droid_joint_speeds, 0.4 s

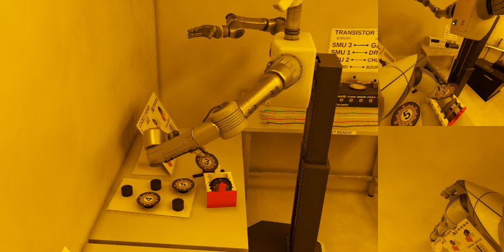R joints -8 90 22 131 -115 15 -61, 502 -245 1420, 37 93 -8, 93 -37 4, 104, tips 9 -10 133, 25 112 135, 7 113 135, -11 113 131. L joints 46 75 -78 80 -39 97 102, 376 376 1076, -76 -4 -65, 6 99 -13, 0, tips 17 -39 134, 25 -52 135, 7 -54 135, -11 -46 62. Torso joints 890. Base. Camera 155 1704 1859, 19 -88 -44, -98 -20 -1

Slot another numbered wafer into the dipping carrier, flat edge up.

[0.00, 0.00, 0.00, 0.00, 0.00, 0.00, 0.00, 0.00, 0.000, 0.000, 0.000, 0.000, 0.000, 0.000, 0.000, 0.000, 0.000, 0.000, 0.000, 0.000, -0.24, 0.23, -0.03, 0.28, 0.31, -0.33, 0.43, 1.00, 0.000, 0.000, 0.000, 0.000, 0.000, 0.000, 0.001, 0.004, -0.001, 0.000, 0.000, 0.000, 0.000, 0.000, 0.000, 0.000]
